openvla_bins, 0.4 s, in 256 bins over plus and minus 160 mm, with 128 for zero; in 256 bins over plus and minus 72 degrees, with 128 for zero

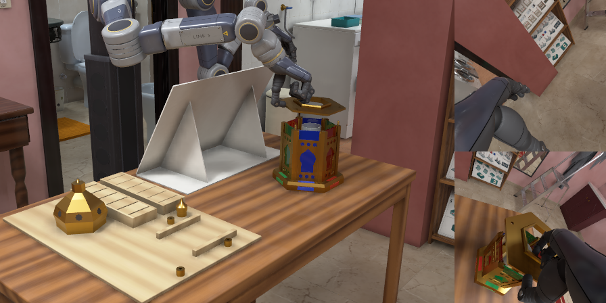R 159 -107 1388, 1 94 33, 96 -11 28, 18, tips 17 24 107, 17 70 109, 6 45 63, -10 43 55, -22 42 50. L 210 -353 2186, -1 94 33, -88 14 -44, 96, tips 15 12 123, 21 -106 124, 4 -106 125, -13 -107 122, -28 -104 102. Base. Camera 553, 1 -94 -33

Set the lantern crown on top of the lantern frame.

130 141 134 128 127 128 9 128 128 128 128 128 128 128 128 128 128 128 128 128 128 128 128 128 128 128 128 128 255 128 128 128 128 128 128 128 128 128 128 128 128 128 128 128 128 128 128
